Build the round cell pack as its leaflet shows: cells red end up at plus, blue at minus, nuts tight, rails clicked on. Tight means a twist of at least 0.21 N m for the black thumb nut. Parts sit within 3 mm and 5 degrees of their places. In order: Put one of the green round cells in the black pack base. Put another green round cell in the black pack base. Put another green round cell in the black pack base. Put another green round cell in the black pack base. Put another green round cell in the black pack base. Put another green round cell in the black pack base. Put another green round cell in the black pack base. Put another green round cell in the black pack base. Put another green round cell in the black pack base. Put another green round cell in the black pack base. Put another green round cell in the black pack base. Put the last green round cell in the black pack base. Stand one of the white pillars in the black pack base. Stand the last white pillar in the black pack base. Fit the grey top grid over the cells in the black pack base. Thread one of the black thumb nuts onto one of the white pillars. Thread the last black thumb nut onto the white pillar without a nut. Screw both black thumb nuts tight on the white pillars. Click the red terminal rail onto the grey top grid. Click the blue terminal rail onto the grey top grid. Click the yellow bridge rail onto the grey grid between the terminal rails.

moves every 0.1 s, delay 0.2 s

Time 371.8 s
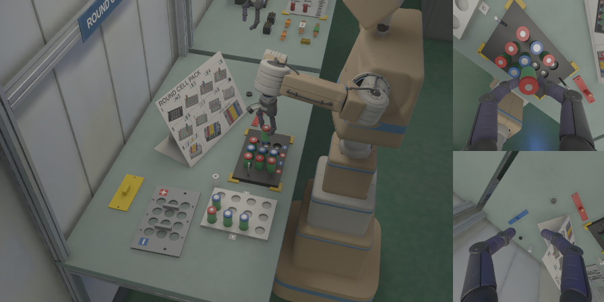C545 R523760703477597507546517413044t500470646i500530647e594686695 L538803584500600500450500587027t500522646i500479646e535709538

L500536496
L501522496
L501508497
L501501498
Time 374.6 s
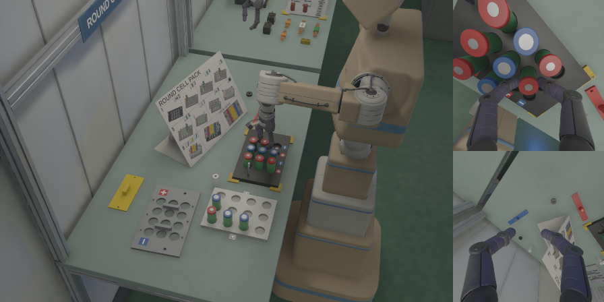C545 R523760703477597507546517413044t500470646i500530647e594686695 L538826586500600500450500587028t500522646i500478647e536725541

L493470486t500507500i500493499
L485470472t500506500
L477481458i500496500
L470492448
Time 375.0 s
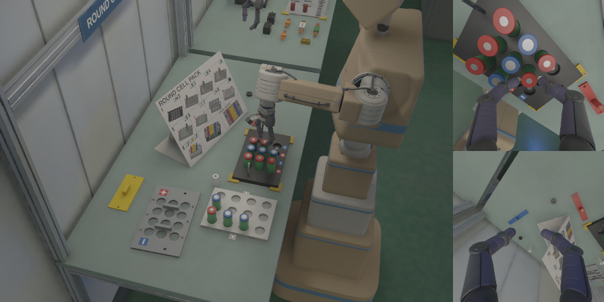C545 R523760703477597507546517413044t500470646i500530647e594686695 L535816582500600501450499587038t500528646i500474646e534716534

L468498445
L468499443
L469499445
L469499445
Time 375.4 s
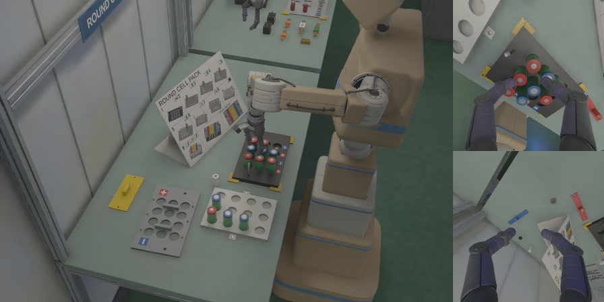C545 R523760703477597507546517413044t500470646i500530647e594686695 L520813557500600501450499587043t500530646i500471647e531713512

L469499445
L468498443
L468498445
L468498445e505509481
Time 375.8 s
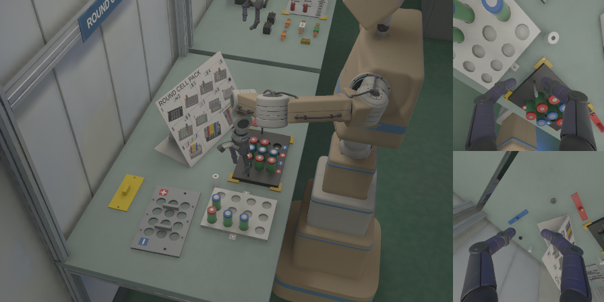C545 R523760703477597507546517413044t500470646i500530647e595686695 L506813533501600501450500587043t500530646i500471647e534713496

L468499444e504515486
L470502447
L476514457
L482527469
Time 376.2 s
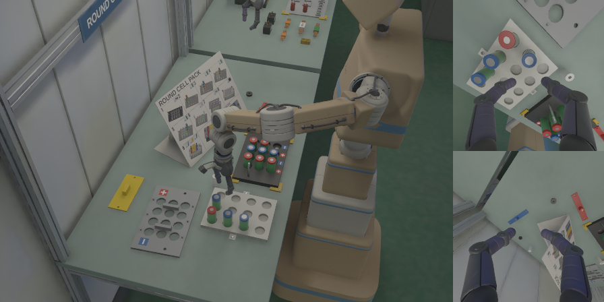C545 R523760703477597507546517413044t500470646i500530647e595686695 L494813512501600501450500587043t500530646i500471647e536717489

L491531484
L499526497
L502515502
L502504501
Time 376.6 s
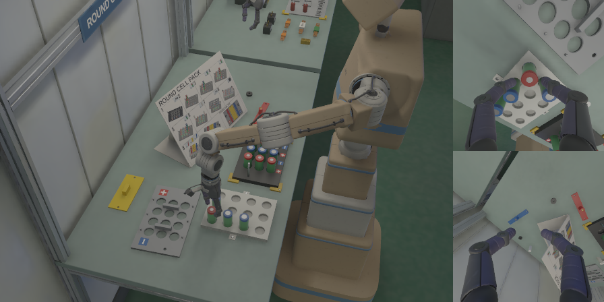C545 R523760703477597507546517413044t500470646i500530647e595686695 L487825500501600501450500587043t500530646i500471647e535726494

hold
hold
hold
hold
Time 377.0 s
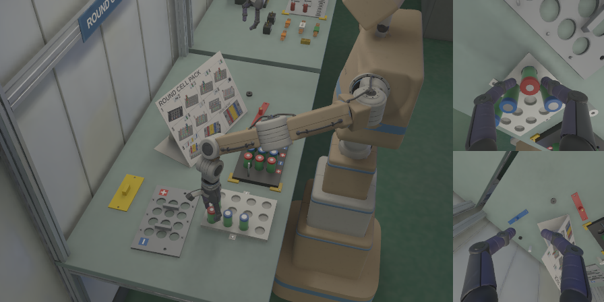C545 R523760703477597507546517413044t500470646i500530647e595686695 L487827500500600500450500587043t500530646i500471647e535727494

L502498502
L503497502
L503497502
hold
hold
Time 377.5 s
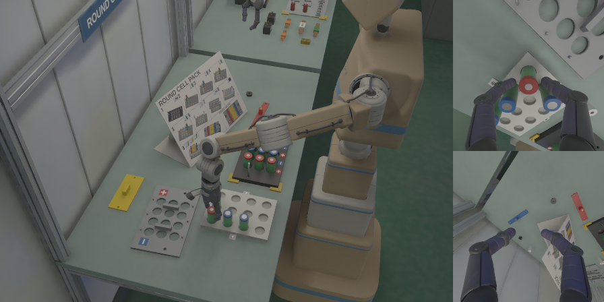C545 R523760703477597507546517413044t500470646i500530647e595686695 L487827501500600500450500587043t500530646i500471647e535727494

L502499500
Lt500496500i500505500
hold
Lt500496500i500505500
Lt500496500i500505500
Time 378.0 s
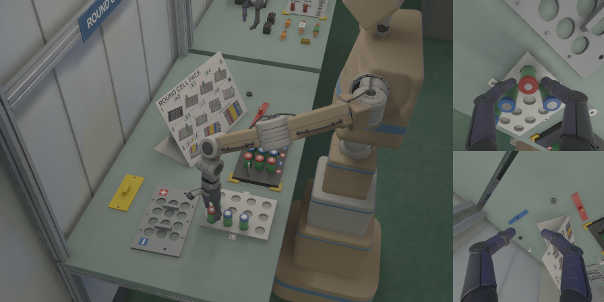C545 R523760703477597507546517413044t500470646i500530647e595686695 L487827501500600500450500587039t500528646i500473647e535727494

Lt500496500i500505500
Lt500496500i500505500
Lt500501500i500501500
Lt500495498i500508497
Lt500489497i500517494
Lt500484495i500523491
L502493500
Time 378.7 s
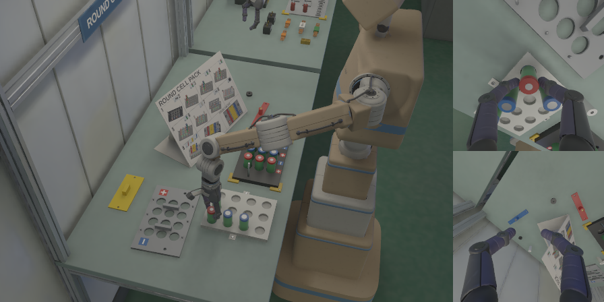C545 R523760703477597507546517413044t500470646i500530647e595686695 L487827501500600500450500587028t500523646i500479646e535727494

L502482500t500485495
L503468501
L505452503
L510448510e504472490
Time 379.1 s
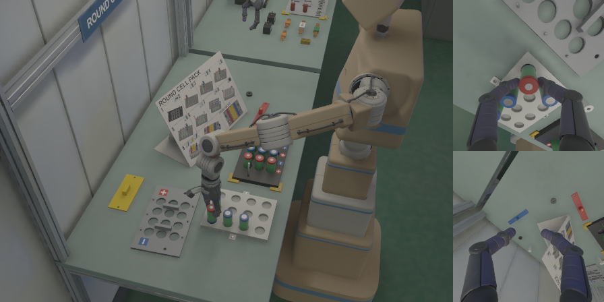C545 R523760703477597507546517413044t500470646i500530647e595686695 L487817501500600500450500587027t500522646i500479646e535722491

L522460525
L532473539
L536485545
L538491548
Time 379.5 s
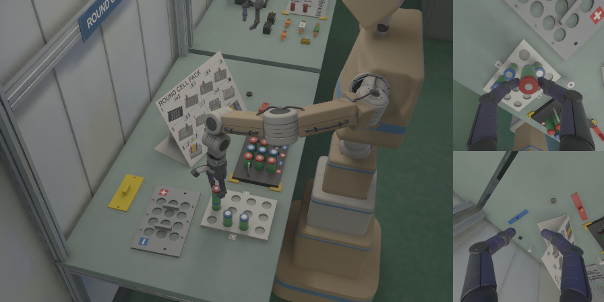C545 R523759703477597507546517413044t500470646i500530647e595686695 L497802514499600500450499587027t500522646i500479646e538712485

L539494549e494493517
L539494549e492490525
L539494549e491493529
L540494550e491495532
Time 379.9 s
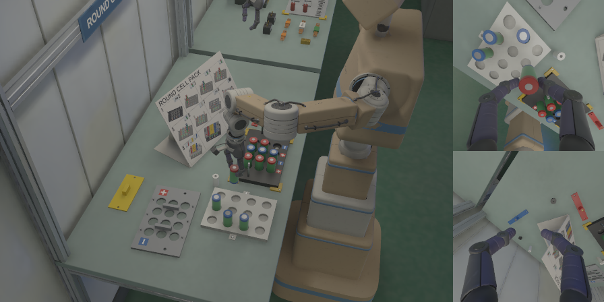C545 R523760703477597507546517413044t500470646i500530647e594686695 L512800535499600500450500587027t500522646i500479646e537709490

L539494548e492492538
L539494548e494490543
L538494547
L539494548
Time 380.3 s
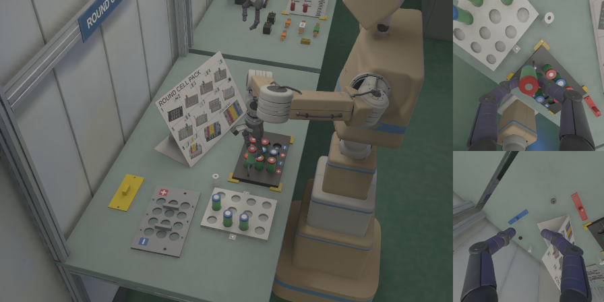C545 R523760703477597507546517413044t500470646i500530647e594686695 L527798553499600500450500587027t500522646i500479646e533705505

L538494547
L537500545
L534514541
L526529532
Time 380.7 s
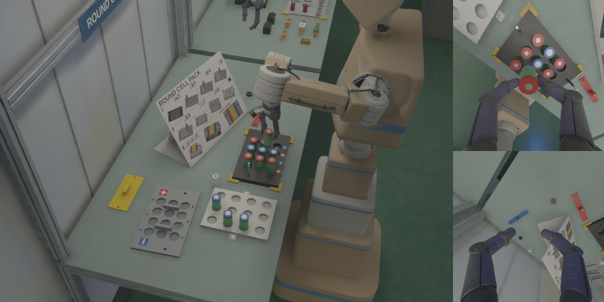C545 R523760703477597507546517413044t500470646i500530647e594686695 L543797574500600500450500587027t500522646i500479646e534705527

L514543516
L504546503
L501538498
L500524497
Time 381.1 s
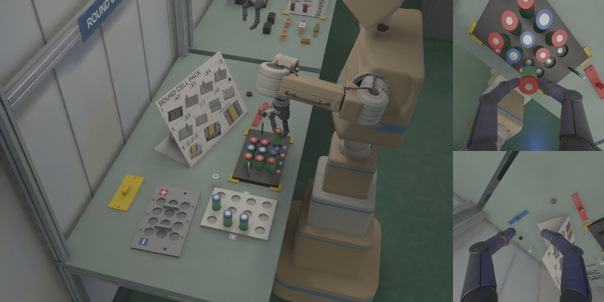C545 R523760703477597507546517413044t500470646i500530647e594686695 L550814583500600500450501587027t500522646i500479646e535718539

L500511498
hold
hold
hold
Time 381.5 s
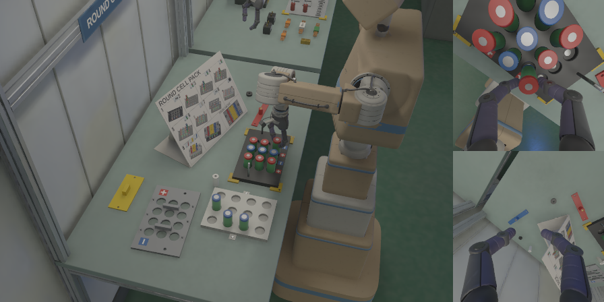C545 R523760703477597507546517413044t500470646i500530647e595686695 L550821583500600500450500587027t500522646i500479646e535723540

hold
hold
L500498497
L500499496
hold
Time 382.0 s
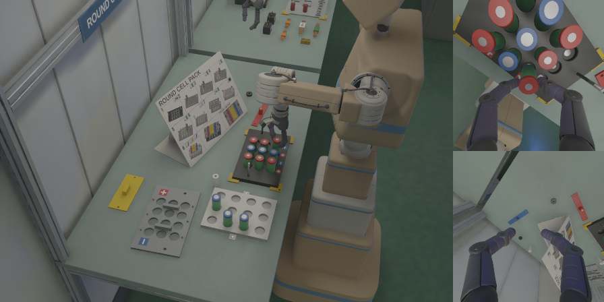C545 R523760703477597507546517413044t500470646i500530647e594686695 L549821583500600500450500587027t500522646i500479646e535723539

hold
hold
L501502500
L500507500
L500510500
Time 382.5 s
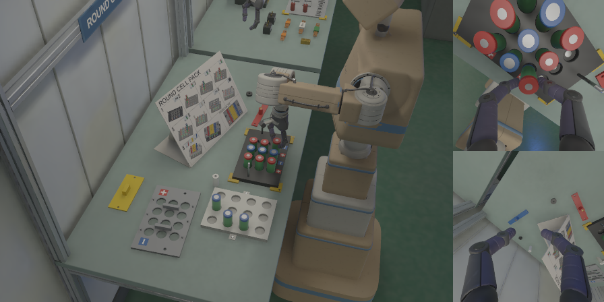C545 R523760703477597507546517413044t500470646i500530647e594686695 L549821583500600500450500587027t500522646i500479646e535724539

L500510499
L501506499
hold
hold
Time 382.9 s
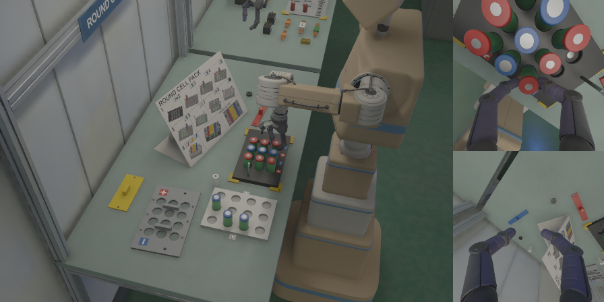C545 R523760703477597507546517413044t500470646i500530647e594686695 L549826583500600500450500587027t500522646i500479646e536727540

hold
Lt500492498i500512497
L501496499t500501500i500501500
L501488499t500502500i500498500
L500478497t500504500i500496500
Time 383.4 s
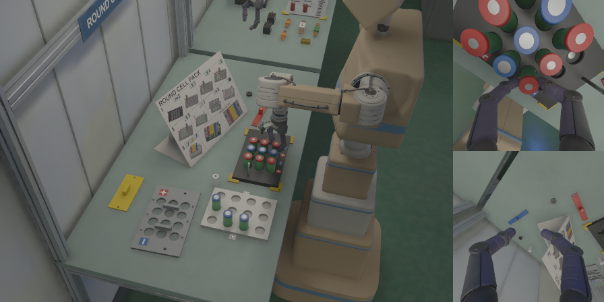C545 R523760703477597507546517413044t500470646i500530647e594686695 L549826583500600500450500587029t500523646i500478647e536727540

L494470491t500506500i500493500
L486468482i500493500
L475478469i500496500
L466491458
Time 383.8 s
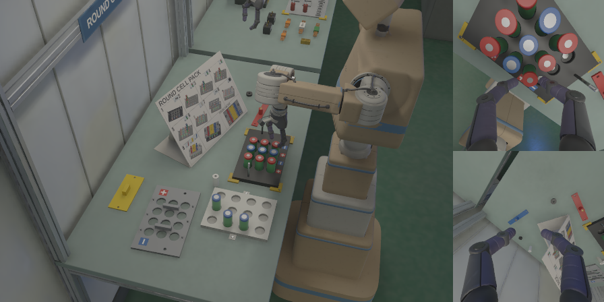C545 R523760703477597507546517413044t500470646i500530647e594686695 L546815580500600501450499587041t500529646i500472647e534718534

L462498453
L462499453
L462498454
L461498453
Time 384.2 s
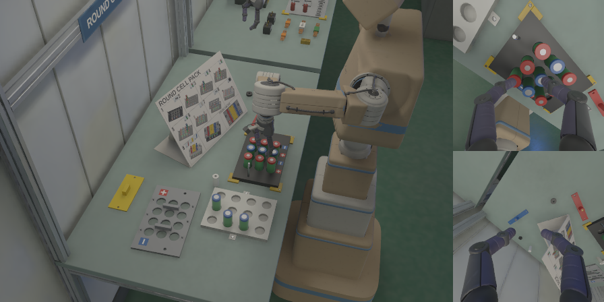C545 R523760703477597507546517413044t500470646i500530647e594686695 L530813561500600501450500587043t500530646i500471647e531715514

L462498454
L462499454
L461499453
L461498454e504497486
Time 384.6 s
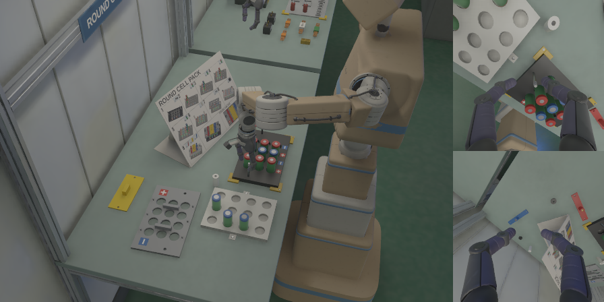C545 R523760703477597507546517413044t500470646i500530647e595686695 L511813538501600501450500587043t500530646i500471647e533714499

L462498455499501501500e502500492
L464500456e500510496
L472515466e497517506
L482530478e495527513
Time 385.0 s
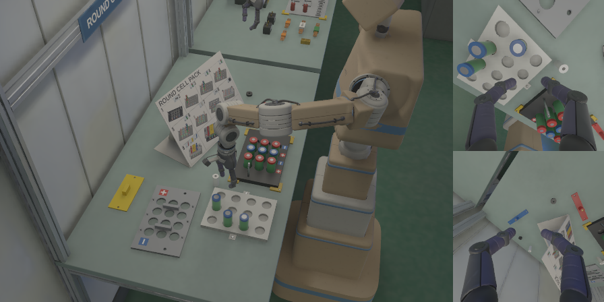C545 R523759703477597507546517413044t500470646i500530647e595686695 L496813521501600500451500587043t500530646i500471647e535715493

L492532489e498530511
L500526497
L502514501
hold
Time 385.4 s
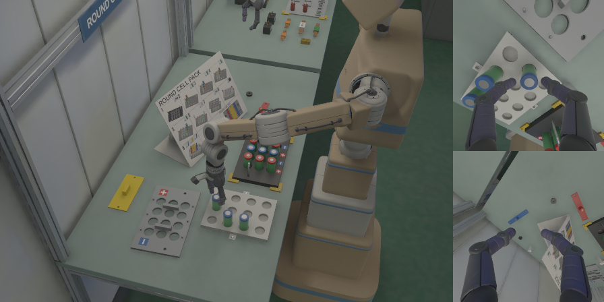C545 R523760703477597507546517413044t500470646i500530647e595686695 L491826514501600500451500587043t500530646i500471647e534725497

hold
hold
hold
hold
L502498501
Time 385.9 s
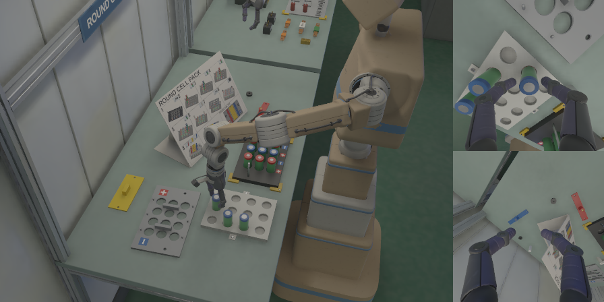C545 R523760703477597507546517413044t500470646i500530647e595686695 L491827515500600500451500587043t500530646i500471647e534726497

L503498502
hold
hold
hold
Lt500495500i500505500
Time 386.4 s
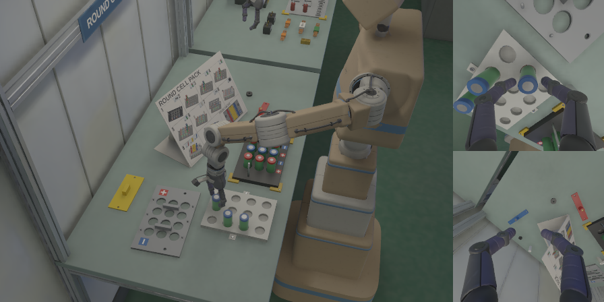C545 R523760703477597507546517413044t500470646i500530647e595686695 L491827515500600500451500587043t500530646i500471647e534726497

hold
Lt500495500i500505500
Lt500495500i500505500
Lt500495500i500505500
Lt500495500i500501500
Lt500498499i500505498
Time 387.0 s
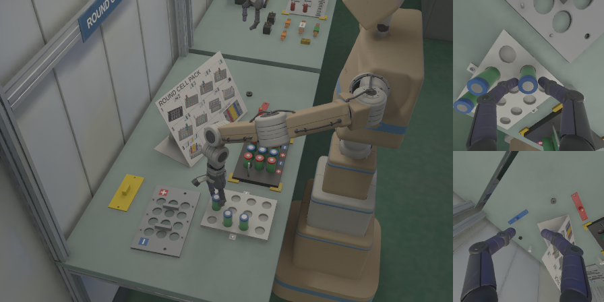C545 R523760703477597507546517413044t500470646i500530647e595686695 L491827515500600500451500587031t500523646i500476647e534726497

Lt500492497i500514495
Lt500487495i500522492
Lt500485494i500523491
L502492500t500485494
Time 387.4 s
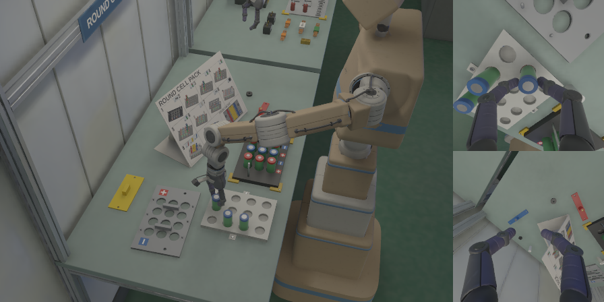C545 R523760703477597507546517413044t500470646i500530647e595686695 L491827515500600500451500587028t500522646i500478646e534726497

L502479500
L507471510
L516474530i500523492
L523478547
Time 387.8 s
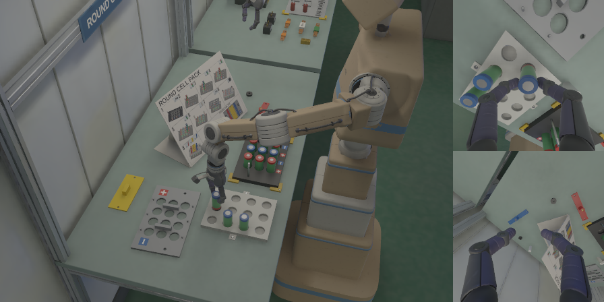C545 R523759703477597507546517413044t500470646i500530647e595686695 L493818519500600500451500587027t500521645i500478646e534722495

L527481555
L528483557
L528483557
L527483555
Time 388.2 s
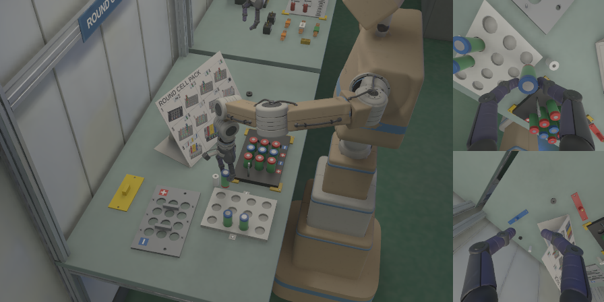C545 R523760703477597507546517413044t500470646i500530647e594686695 L502812540499600500451500587027t500521645i500478647e532718502

L528483556e498487544
L529483556e501486548
L528483555e504488547
L528483556e508487549
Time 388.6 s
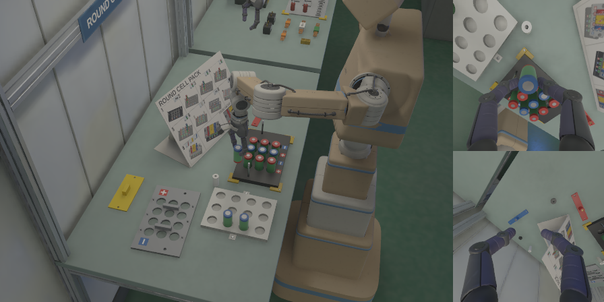C545 R523760703477597507546517413044t500470646i500530647e594686695 L513805564499600499451500587027t500521645i500478647e532713519

L527483555e513487552
L527489554e516496552
L526501551
L521518541
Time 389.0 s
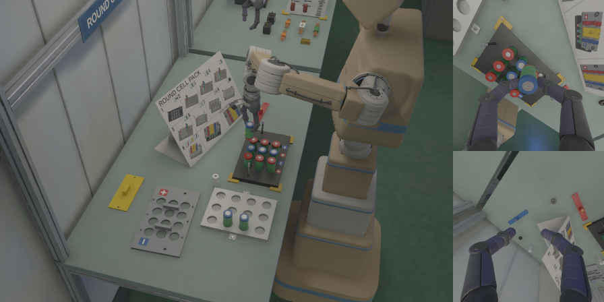C545 R523760703477597507546517413044t500470646i500530647e595686695 L525799588500600499451501587027t500521645i500478647e536708540

L512540522
L504548506
L500539498
L500524497
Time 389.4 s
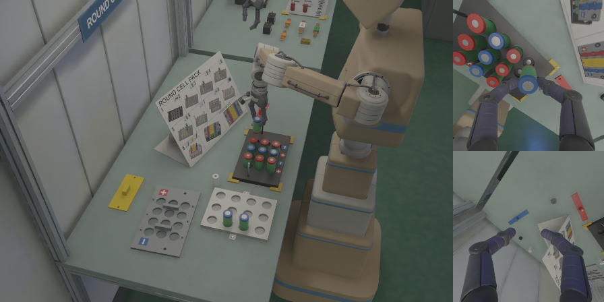C545 R523760703477597507546517413044t500470646i500530647e594686695 L531814601500600499451501587027t500521645i500478647e542720554

L501509497
hold
hold
hold
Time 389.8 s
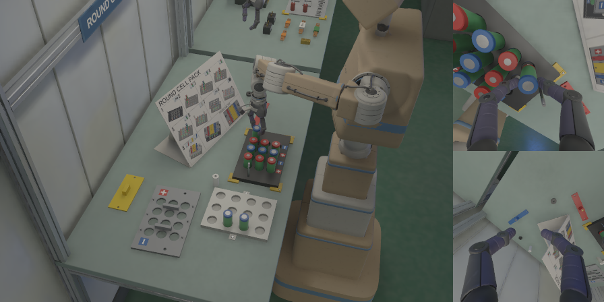C545 R523760703477597507546517413044t500470646i500530647e595686695 L530821601500600500451500587027t500521645i500478647e543724555

hold
hold
L500498497
L500498496
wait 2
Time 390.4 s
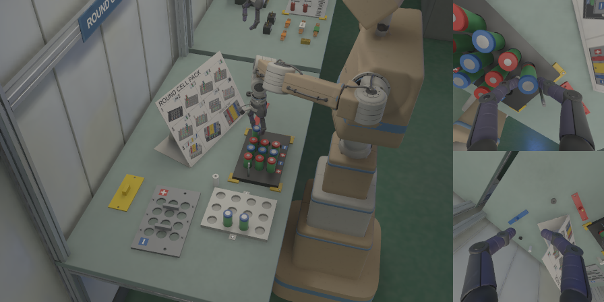C545 R523760703477597507546517413044t500470646i500530647e594686695 L530821600500600500451500587027t500521645i500478647e542724554

L501503499
L502508499
L502511499
L501511499
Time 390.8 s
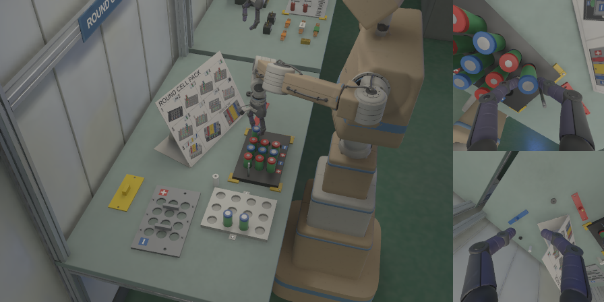C545 R523760703477597507546517413044t500470646i500530647e594686695 L530822600500600500451500587027t500521645i500478647e543726555

L501506499
hold
hold
hold
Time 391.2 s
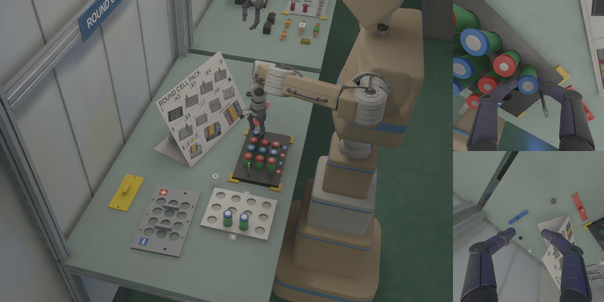C545 R523760703477597507546517413044t500470646i500530647e594686695 L530826600500600500451500587027t500521645i500478647e544728555

Lt500493498i500512496
L501495498t500500499i500501500
L501486498t500502500i500498500
L501477496t500504500i500496500
L500470485t500507500i500493499
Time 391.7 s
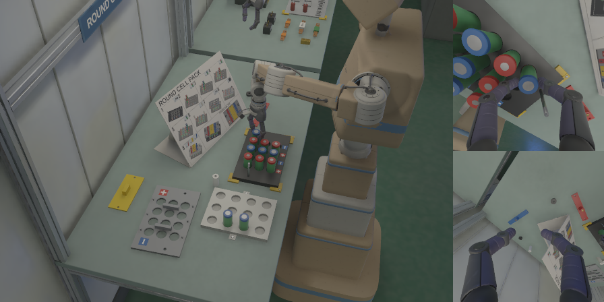C545 R523760703477597507546517413044t500470646i500530647e594686695 L530824600500600500451500587030t500523645i500477647e543726555

L498469471
L495479454i500496500
L493492442
L492498436
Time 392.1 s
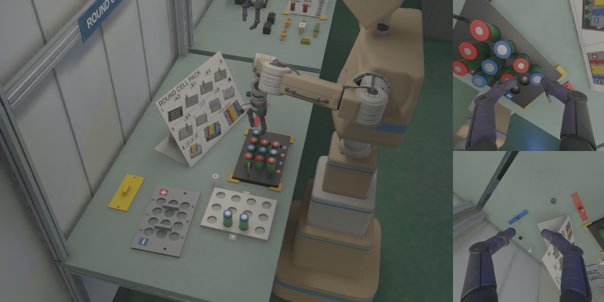C545 R523760703477597507546517413044t500470646i500530647e594686695 L528813586499600500451499587043t500530646i500471646e536718542

L492499436
L493499437
L493499437
L493499438
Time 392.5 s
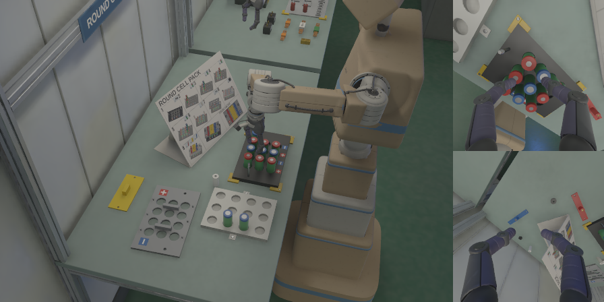C545 R523760703477597507546517413044t500470646i500530647e595686695 L525813559499600500451499587044t500530646i500470647e531716515

L492499437
L492499438500499500500
L492499439
L492499437
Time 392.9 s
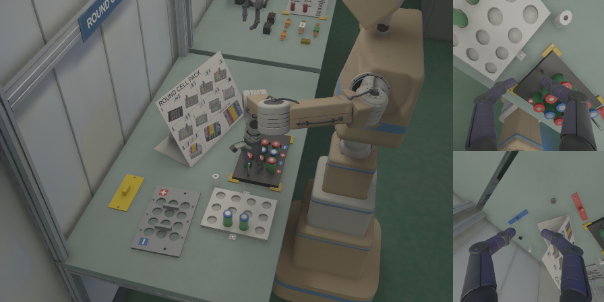C545 R523760703477597507546517413044t500470646i500530647e594686695 L521813532499600501450499587044t500530646i500470647e535715491

L493499439
L493498440
L493501440
L495515453
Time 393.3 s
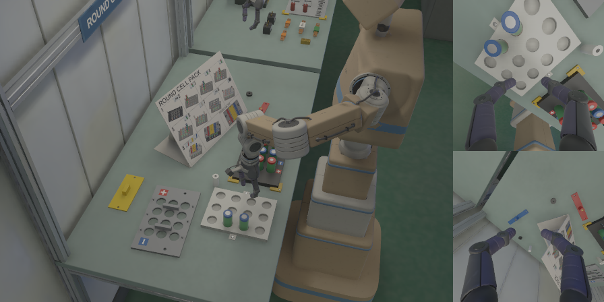C545 R523759703477597507546517413044t500470646i500530647e594686695 L517813505500600501450499587044t500530646i500470647e546715471

L496529468
L498531484e499520502
L500524496e497518504
L502513501e498512503
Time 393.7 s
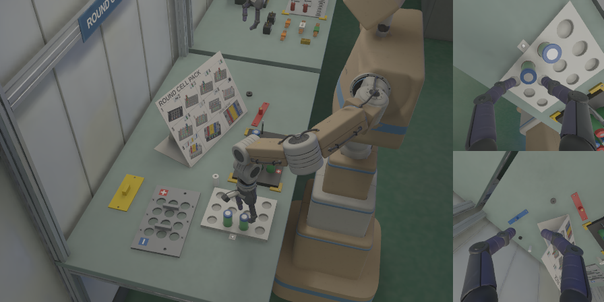C545 R523760702477597507546517413044t500470646i500530647e594686695 L515823493500600501450500587044t500530646i500470647e550721466

L502503502e499504502
hold
hold
hold
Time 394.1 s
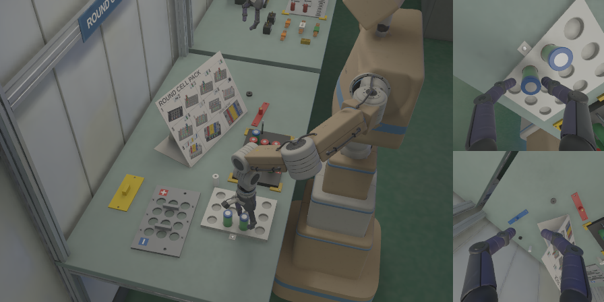C545 R523759702477597507546517413044t500470646i500530647e594686695 L516827493500600500450500587044t500530646i500470647e550724466

hold
L501498501
L501498503
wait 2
Li500501500
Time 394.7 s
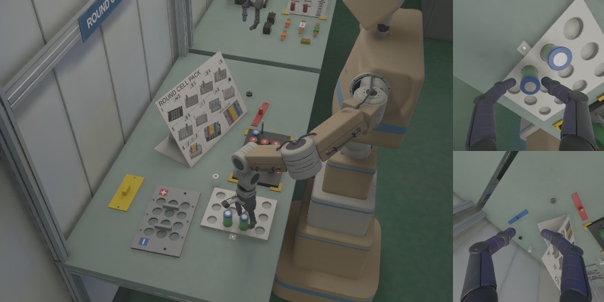C545 R523760702477597507546517413044t500470646i500530647e594686695 L515827493500600500450500587044t500530646i500470647e550724466

Lt500496500i500505500
hold
Li500505500
Lt500496500i500505500
Li500505500
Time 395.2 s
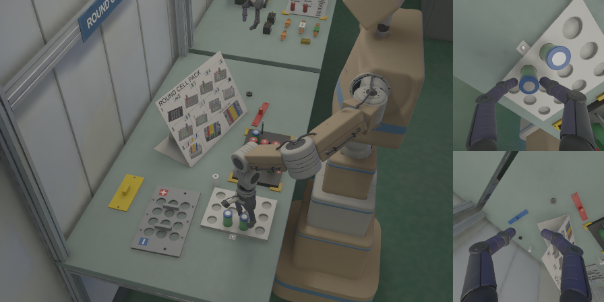C545 R523760703477597507546517413044t500470646i500530647e594686695 L515827493500600500450500587035t500526645i500475647e550724466

Lt500496500i500505500
Lt500501500i500502500
Lt500496499i500508498
Lt500491497i500515494
Lt500486495i500520492
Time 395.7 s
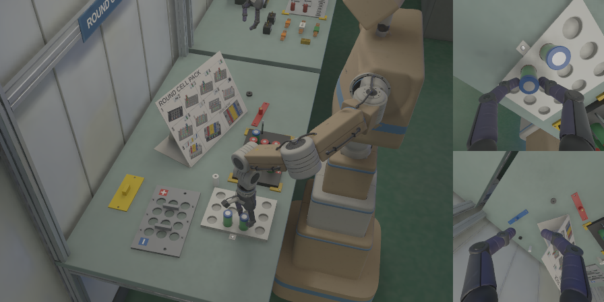C545 R523760703477597507546517413044t500470646i500530647e594686695 L515827493500600500450500587029t500524646i500479647e550724466

L501491501
L501479501t500486496i500519493
L503469506t500486496i500520493
L505462516i500520492
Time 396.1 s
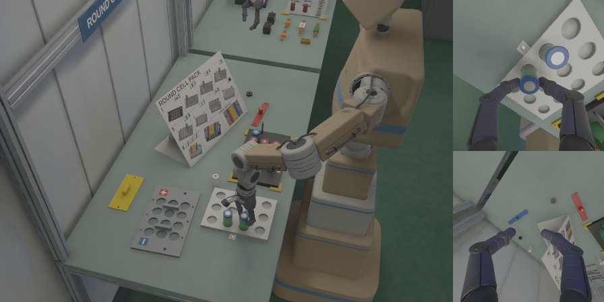C545 R523760702477597507546517413044t500470646i500530647e594686695 L515822494499600500450499587027t500523645i500480646e551722465

L509469531t500485495i500521492
L513481547
L515490556
Re497502498 L516492559500500499500e473495538
